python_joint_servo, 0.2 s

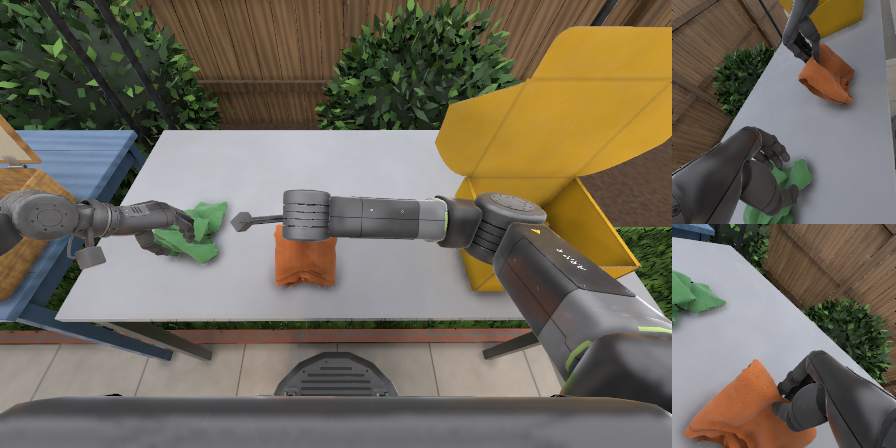R joints 63 10 -84 108 28 -96 83, 399 71 125, -1 0 -100, 99 11 -1, 2, tips 15 32 124, 22 49 125, 2 49 126, -13 47 122, -27 49 109. L joints 78 88 -99 115 97 -36 -27, 368 352 123, 0 0 -100, -71 70 0, 33, tips 15 -23 124, 21 -71 125, 4 -71 125, -12 -72 121, -28 -74 109. Torso joints 330. Base. Head 0 54. Camera 72 3 631, 57 0 -82, 0 -100 0
right.servo_j([1.103, 0.166, -1.457, 1.880, 0.483, -1.680, 1.452])
right.gripper.move(0.002)
right.move_thumb(0.015, 0.032, 0.124)
right.move_index(0.022, 0.049, 0.125)
right.move_middle(0.002, 0.049, 0.126)
right.move_ring(-0.013, 0.047, 0.122)
right.move_little(-0.027, 0.049, 0.109)
left.servo_j([1.370, 1.540, -1.727, 2.000, 1.696, -0.629, -0.478])
left.gripper.move(0.033)
left.move_thumb(0.015, -0.023, 0.124)
left.move_index(0.021, -0.071, 0.125)
left.move_middle(0.004, -0.071, 0.125)
left.move_ring(-0.012, -0.072, 0.121)
left.move_little(-0.028, -0.074, 0.109)
torso.move(0.330)
base.move(0.000, 0.000, 0.000)
head.move(0.001, 0.949)

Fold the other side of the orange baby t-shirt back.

right.servo_j([1.124, 0.168, -1.431, 1.921, 0.504, -1.728, 1.450])
right.gripper.move(0.000)
right.move_thumb(0.019, 0.068, 0.109)
right.move_index(0.018, 0.030, 0.116)
right.move_middle(0.005, 0.038, 0.120)
right.move_ring(-0.013, 0.046, 0.122)
right.move_little(-0.027, 0.050, 0.109)
left.move_little(-0.027, -0.074, 0.109)
head.move(0.002, 0.948)
